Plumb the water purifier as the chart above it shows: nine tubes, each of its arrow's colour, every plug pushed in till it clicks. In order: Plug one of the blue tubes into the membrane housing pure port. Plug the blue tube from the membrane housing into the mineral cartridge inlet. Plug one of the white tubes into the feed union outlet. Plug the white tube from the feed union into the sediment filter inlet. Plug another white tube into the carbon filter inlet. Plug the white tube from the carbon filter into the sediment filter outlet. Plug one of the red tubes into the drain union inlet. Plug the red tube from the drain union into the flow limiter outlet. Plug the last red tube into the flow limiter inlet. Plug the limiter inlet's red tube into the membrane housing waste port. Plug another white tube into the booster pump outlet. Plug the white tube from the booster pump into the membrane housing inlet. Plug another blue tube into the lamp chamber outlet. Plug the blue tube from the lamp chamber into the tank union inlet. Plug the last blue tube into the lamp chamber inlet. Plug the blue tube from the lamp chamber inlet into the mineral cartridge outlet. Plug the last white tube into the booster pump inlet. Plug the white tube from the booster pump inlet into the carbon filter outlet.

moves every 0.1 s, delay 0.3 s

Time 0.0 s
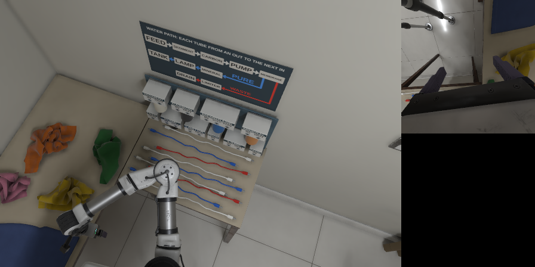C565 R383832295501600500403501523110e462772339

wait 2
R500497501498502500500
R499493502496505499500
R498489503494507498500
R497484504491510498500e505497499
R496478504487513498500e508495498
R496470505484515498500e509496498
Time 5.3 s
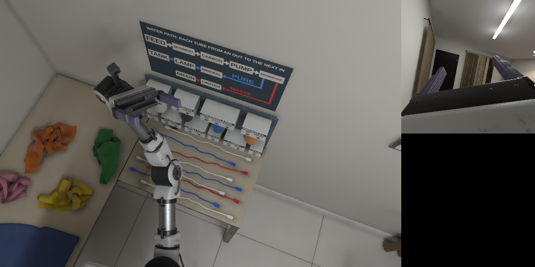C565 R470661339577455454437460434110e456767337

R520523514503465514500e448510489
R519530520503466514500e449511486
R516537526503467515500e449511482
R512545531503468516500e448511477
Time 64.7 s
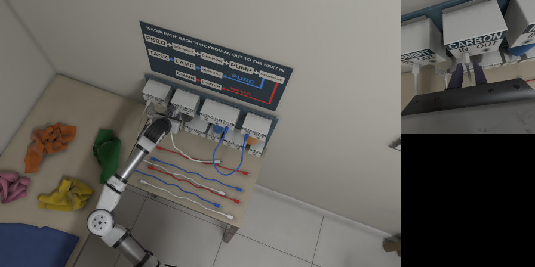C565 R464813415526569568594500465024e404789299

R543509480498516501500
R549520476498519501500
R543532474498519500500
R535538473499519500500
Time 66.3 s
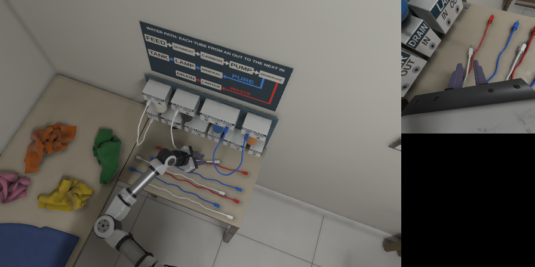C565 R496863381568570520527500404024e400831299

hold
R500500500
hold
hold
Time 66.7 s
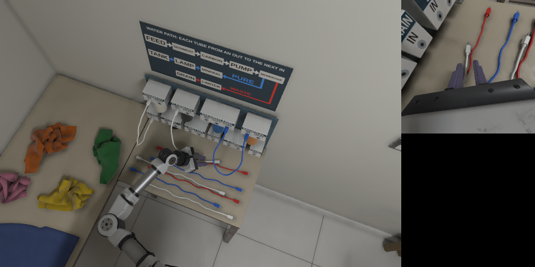C565 R497868381569570516522500403024e402834300

R505501501500502500500
R510502502500504501500
R519504503500508501500
R526506505500512501500
R531510505500514501500
R529512505500513501500
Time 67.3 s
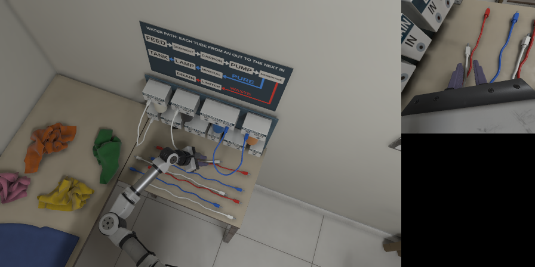C565 R499868382569571514519500402024e403834302

R518513503500508501500
R507512501
R501508501500500500500
hold
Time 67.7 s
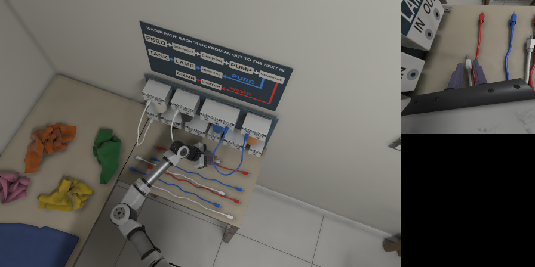C565 R511872384570572501501500400024e414836312

R500500500
R500500500500500500476
R500500500
hold
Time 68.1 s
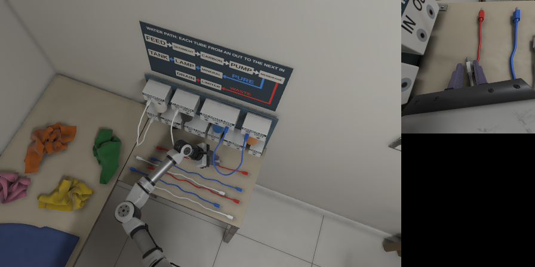C565 R513875384570572499498500400024e416837314

hold
hold
hold
hold
hold
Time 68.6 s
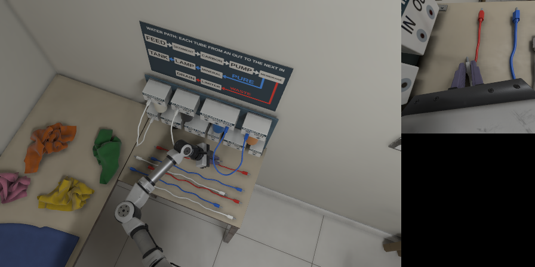C565 R513875384570572499498500400014e416837314

R500496500
R500492498
R499492490
R499496482
R499499478
R500502479
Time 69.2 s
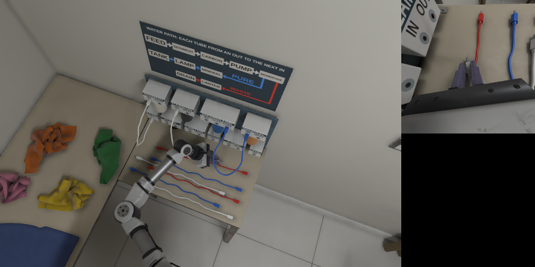C565 R513873382569572499498500400014e415836313

R500505487
R500507494500500500510
R500506499
hold
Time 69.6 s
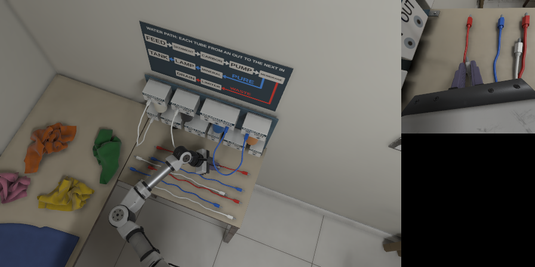C565 R513873375569572499498500400014e411837309

hold
hold
hold
R500499500
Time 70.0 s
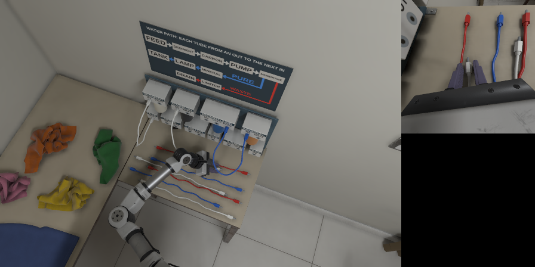C565 R513875374569572499499500400024e410838308

R500496500
R499492499
R493488498500497500500
R486486498500494500500
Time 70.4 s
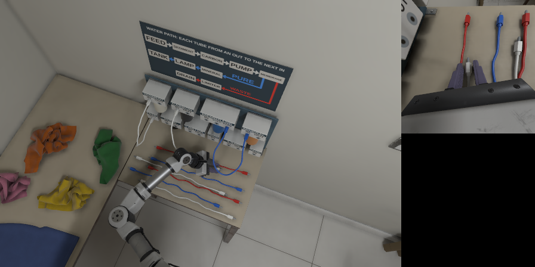C565 R513875374569572499499500400024e410838308

R478488497500490500500
R473492495500487500500
R473495495500487500500
R478496496500490500500
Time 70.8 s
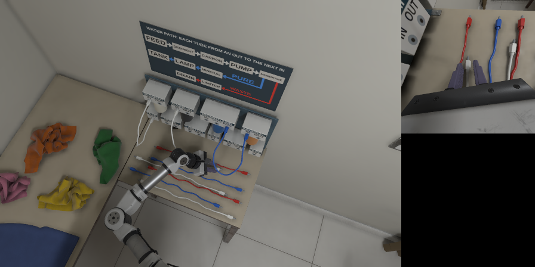C565 R507869373569572505507500400024e405835304

R485497498500493500500
R491498499500496500500
R496499499500498500500
R498500500
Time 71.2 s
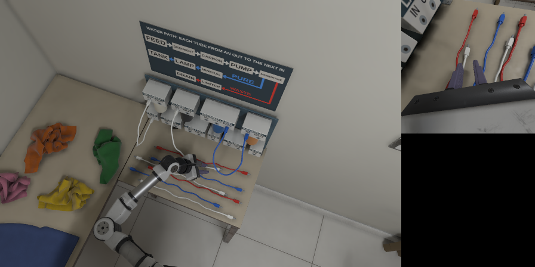C565 R498867372568572516523501403024e397833295

hold
hold
hold
R504502501500501500500
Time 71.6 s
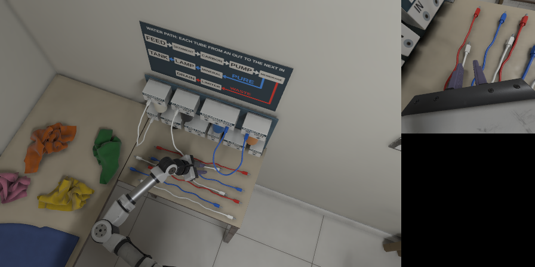C565 R496867371567572517524501403024e397832294

R507504503499503501500
R513508506499505503500
R517511509499507504500
R518515509499507504500
R516517507500506503500
